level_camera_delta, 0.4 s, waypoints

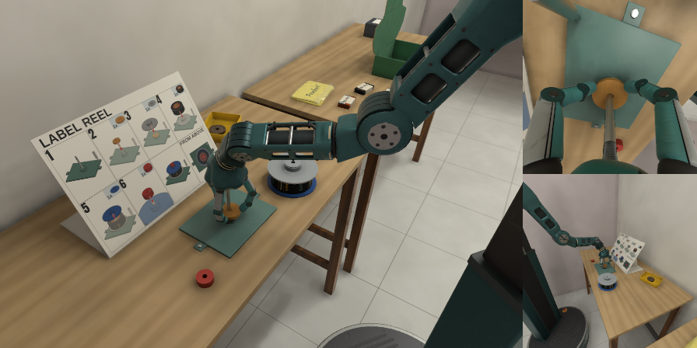R -76 649 685, 1 100 0, 67 -1 -74, 49, tips 0 -32 152, 28 16 152, -29 17 152. Base. Camera 687, 0 62 79, 100 -1 0

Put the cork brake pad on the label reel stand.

R500499500500501500502t500499500i501501500m499501500 B500500500
